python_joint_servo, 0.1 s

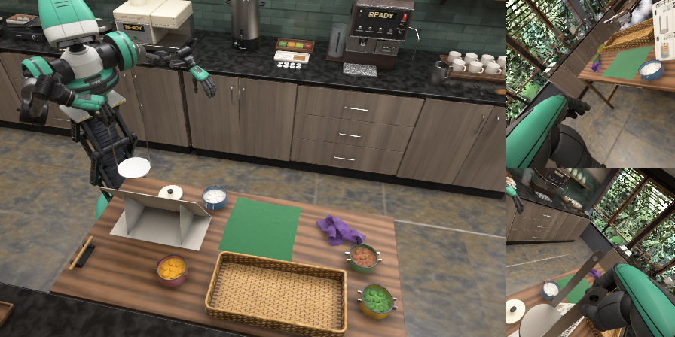R joints 88 27 -28 54 81 -96 -36, 598 -206 1364, 11 21 -97, 50 83 24, 0, tips 15 39 124, 22 51 125, 4 52 125, -13 47 121, -28 49 109. L joints -22 54 40 130 58 -73 14, 401 400 1137, 18 2 -98, -98 0 -18, 96, tips 15 12 123, 21 -106 124, 4 -106 125, -13 -107 122, -28 -104 102. Torso joints 386. Base. Camera 1701 -636 2103, -50 55 -67, 73 68 1
right.servo_j([1.537, 0.475, -0.492, 0.949, 1.412, -1.671, -0.621])
right.gripper.move(0.000)
right.move_thumb(0.015, 0.039, 0.124)
right.move_index(0.022, 0.051, 0.125)
right.move_middle(0.004, 0.052, 0.125)
right.move_ring(-0.013, 0.047, 0.121)
right.move_little(-0.028, 0.049, 0.109)
left.servo_j([-0.381, 0.942, 0.695, 2.272, 1.007, -1.279, 0.241])
left.gripper.move(0.096)
left.move_thumb(0.015, 0.012, 0.123)
left.move_index(0.021, -0.106, 0.124)
left.move_middle(0.004, -0.106, 0.125)
left.move_ring(-0.013, -0.107, 0.122)
left.move_little(-0.028, -0.104, 0.102)
torso.move(0.386)
base.move(0.000, 0.000, 0.000)

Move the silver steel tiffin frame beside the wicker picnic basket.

right.servo_j([1.536, 0.474, -0.490, 0.952, 1.414, -1.668, -0.618])
right.move_thumb(0.018, 0.073, 0.106)
right.move_index(0.019, 0.028, 0.113)
right.move_middle(0.006, 0.034, 0.112)
right.move_ring(-0.013, 0.048, 0.122)
left.servo_j([-0.382, 0.940, 0.697, 2.269, 1.010, -1.277, 0.236])
base.move(0.008, 0.040, -0.007)
